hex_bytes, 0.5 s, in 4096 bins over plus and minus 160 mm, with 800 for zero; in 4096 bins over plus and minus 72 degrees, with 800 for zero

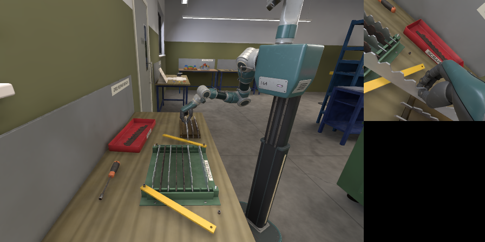R 37 420 1015, 0 100 0, -100 0 -4, 0, tips 15 42 123, 24 53 125, 6 52 125, -10 43 56, -22 42 51. Base. Camera 553, 1 38 93, 100 -2 0

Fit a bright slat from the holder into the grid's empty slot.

F1A76A7F88017F77FBFFB800800800800800800800800800800800800800800800800800800
